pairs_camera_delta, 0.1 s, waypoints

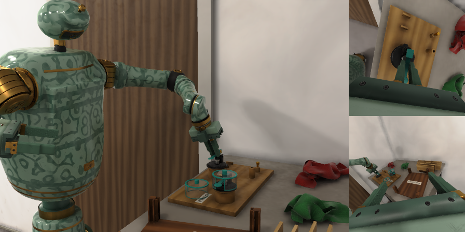R -275 56 860, 96 13 26, 23 23 -95, 110. L 151 138 1426, 39 85 35, 83 -16 -53, 11. Base. Camera 544, -2 -98 -20

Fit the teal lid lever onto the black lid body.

R: position x=+0 y=+0 z=+0 rotation rx=+0.0 ry=+0.1 rz=-0.3 | L: position x=+0 y=+4 z=+1 rotation rx=-0.2 ry=+0.0 rz=+0.1 grip=-10 | base forward=+0 left=+0 turn_left=+0.0
